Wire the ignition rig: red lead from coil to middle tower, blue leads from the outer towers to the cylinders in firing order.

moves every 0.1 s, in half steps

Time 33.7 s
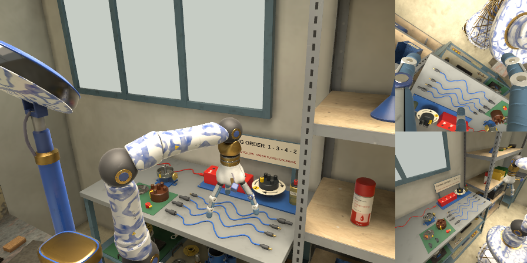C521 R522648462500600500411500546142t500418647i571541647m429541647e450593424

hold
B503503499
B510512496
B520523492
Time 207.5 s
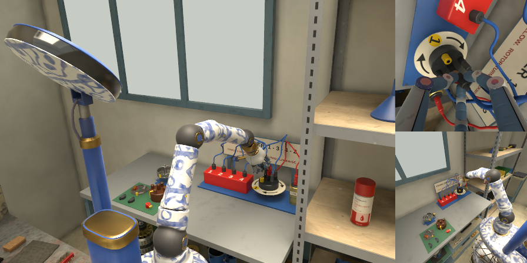C521 R568680584536580548547439564013t500486646i513506646m488507646e492604497

R501514502498504504500
R501528502497508508500
R501532502496508511500
R500524500497504508500
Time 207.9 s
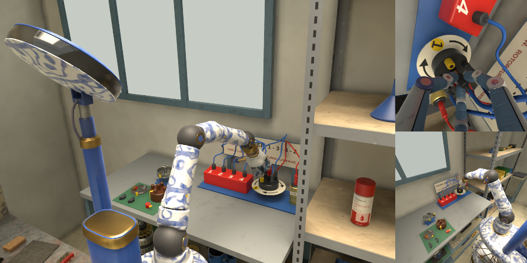C521 R568685584535582545552443564013t500486646i513506646m488507646e493606500

R500512500498502504500
R500504500
hold
hold
hold
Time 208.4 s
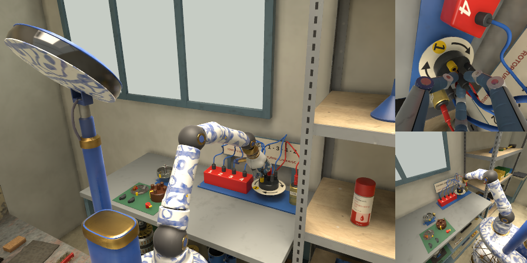C521 R568687584534583544554445563013t500486646i513506646m488507646e493607501

R498504501501502502500
R497508500503502500500
R497510500
R500508500
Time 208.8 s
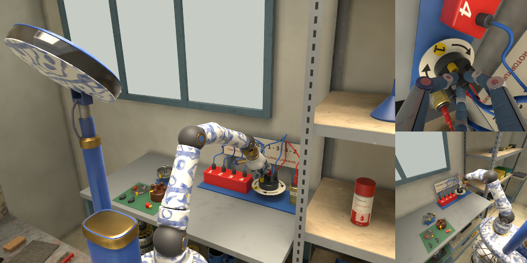C521 R567688584534583545554444562013t500486646i513506646m488507646e493607501

R500510500
R500510500
R500508500
hold
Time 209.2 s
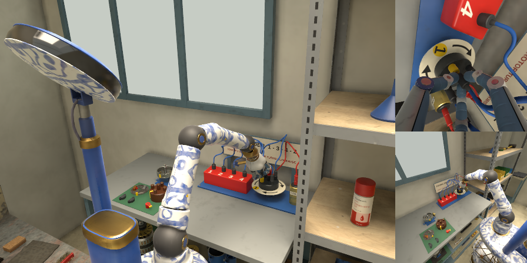C521 R568689584534582545554443562012t500487645i513507646m488508646e494607501

hold
R500510500t500512494i483491490m516490490
R500516500t500520489i473486481m525484481
R500518500t500524485i468483475m530481475
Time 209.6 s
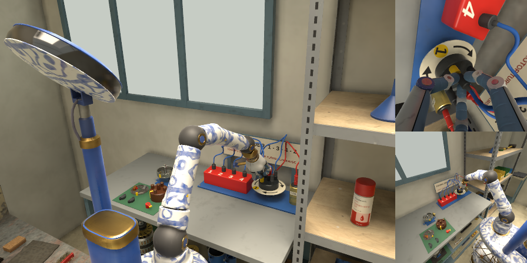C521 R567690584534582545554443562011t500489645i513507646m488508646e494607501

R500518500i468483474
R500520500m530481475
R500524500
R500526500
